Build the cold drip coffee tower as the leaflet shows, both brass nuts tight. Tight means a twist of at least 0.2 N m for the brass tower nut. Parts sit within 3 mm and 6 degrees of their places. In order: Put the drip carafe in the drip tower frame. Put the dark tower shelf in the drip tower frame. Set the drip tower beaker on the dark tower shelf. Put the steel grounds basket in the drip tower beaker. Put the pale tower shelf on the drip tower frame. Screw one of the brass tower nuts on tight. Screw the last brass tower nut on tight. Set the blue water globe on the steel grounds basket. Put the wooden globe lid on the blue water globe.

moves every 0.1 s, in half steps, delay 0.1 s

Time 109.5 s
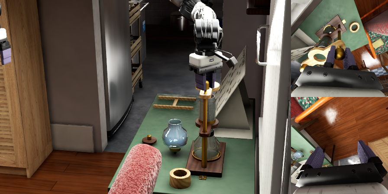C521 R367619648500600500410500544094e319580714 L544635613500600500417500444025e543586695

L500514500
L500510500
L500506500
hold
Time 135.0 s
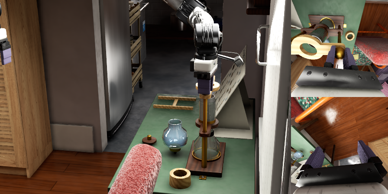C521 R367619648500600500410500544094e319580714 L544638613500600500455500410024e540590695

L499500501501614501500
L499500501500614500500
L499500501500614500500
L499500501500614500500
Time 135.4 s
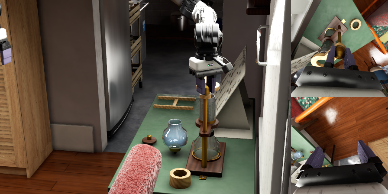C521 R367619648500600500410500544094e319580714 L544638613500600500404500470024e544585694

L499500501501614499500
L499500501501614499500
L499500501500614500500
L496500501500614500500
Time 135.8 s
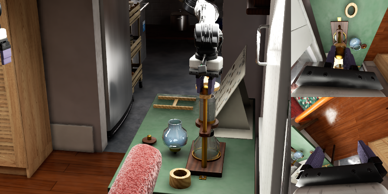C521 R367619648500600500410500544094e319580714 L544638613500600500413500549024e546580694

L496500501500612500500
L496500501500614500500
L496500501500614500500
L497500503500614500500
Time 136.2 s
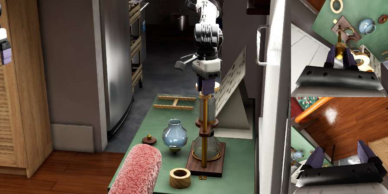C521 R367619648500600500410500544094e319580714 L544638613500600500475500597024e547576693

L497500503500614500500
L496500501500608500500
L496498501500588500500
L497498503500568500500
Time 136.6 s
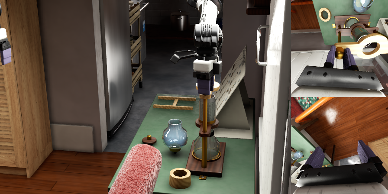C521 R367619648500600500410500544094e319580714 L544638613500600500549500587024e548573692

L497498503500558500500
L497498503500556500500
L497498503500558500500
L497498503500558500500
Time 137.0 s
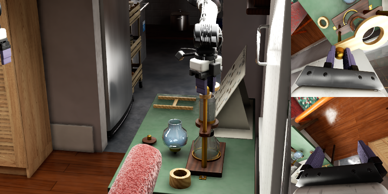C521 R367619648500600500410500544094e319580714 L544638613501600499580500560024e549571692

L497498503500558500500
L497498503500554500500
L499498501500534500500
hold
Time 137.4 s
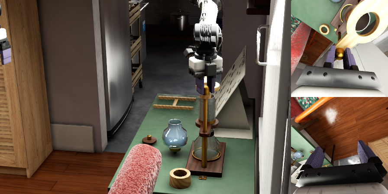C521 R367619648500600500410500544094e319580714 L544638613500600499596500528025e549569692

hold
L499498499500528500500
L499498499500550500500
L497498497500552500500
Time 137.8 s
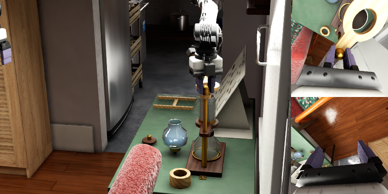C521 R367619648500600500410500544094e319580714 L544638613500600499599500515025e550569692

L496500496500534500500e501466484
L497500497500516500500e504450484
hold
hold
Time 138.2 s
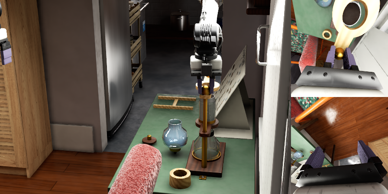C521 R367619648500600500410500544094e319580714 L544638613500600500600500495025e550563690

hold
hold
L499500499
hold
hold
hold
L499500499500500500510
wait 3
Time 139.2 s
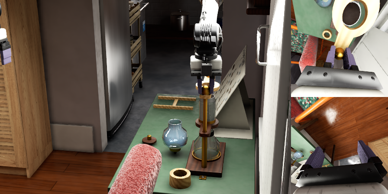C521 R367619648500600500410500544094e319580714 L544638613500600500600500495025e550562689

hold
hold
L501500501500494500500
L500500500500460500500
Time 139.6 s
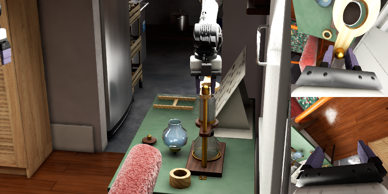C521 R367619648500600500410500544094e319580714 L544638613500600500600500495035e550563689

L500500500500422500500
L497500500500402500500
L500500500500396500500
L500500500500396500500
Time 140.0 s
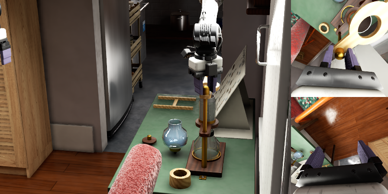C521 R367619648500600500410500544094e319580714 L544638613500600500588500547035e550563689

L501500501500396500500
L500500500500398500500
L500500500500398500500
L499500499500396500500
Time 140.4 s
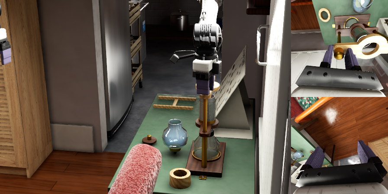C521 R367619648500600500410500544094e319580714 L544638613501600500534500594035e550564690

L500500500500396500500
L500500500500396500500
L501500501500396500500
L500500500500396500500
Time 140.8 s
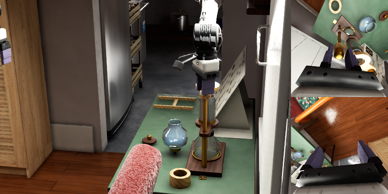C521 R367619648500600500410500544094e319580714 L544638613500600500462500593035e550565690

L500500500500404500500
L500500500500438500500
L500500500500474500500
hold
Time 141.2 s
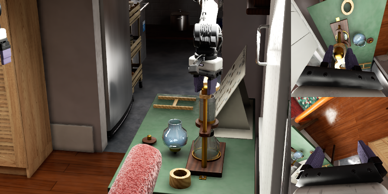C521 R367619648500600500410500544094e319580714 L544638613500600500419500559035e550565690

hold
L500500500500502500465
hold
hold
hold
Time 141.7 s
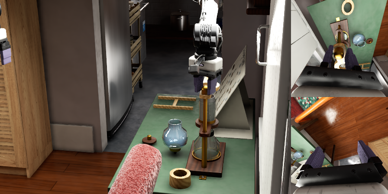C521 R367619648500600500410500544094e319580714 L544638613500600500419500559034e550566690

hold
hold
L497500503500504500500
L497500503500522500500
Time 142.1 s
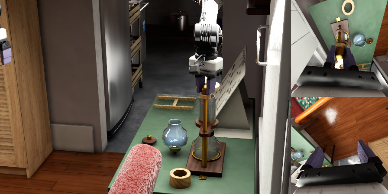C521 R367619648500600500410500544094e319580714 L544638613500600500419500559025e550566690

L497500503501544501500
L499500501500490500500
hold
hold
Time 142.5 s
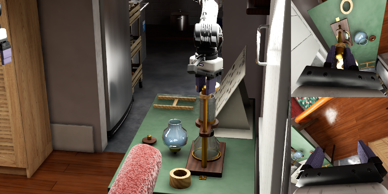C521 R367619648500600500410500544094e319580714 L544638613501600500421500561025e550565690

hold
hold
L499500501500520500500
L499500501500542500500
L499500501500556500500
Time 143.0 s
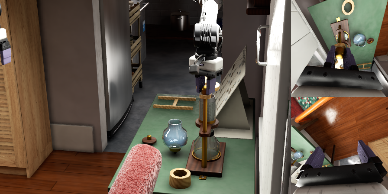C521 R367619648500600500410500544094e319580714 L544638613501600500422501562025e550565690

L497500500500556500500
L497502500500556500500
L497502500500554500500
L499502501500538500500
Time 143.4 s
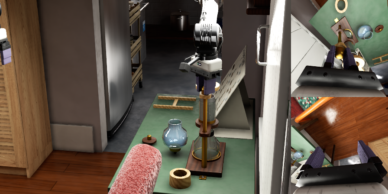C521 R367619648500600500410500544094e319580714 L544638613501600500450501586025e550565690

hold
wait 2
L499502501500502500540
L499502501500502500540
L499502501500502500540
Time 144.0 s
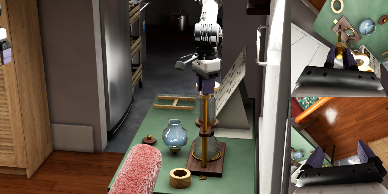C521 R367619648500600500410500544094e319580714 L544638613500600500464501593024e550565690

L499502501500502500540
L499502501500502500540
L500498500500502500536
hold
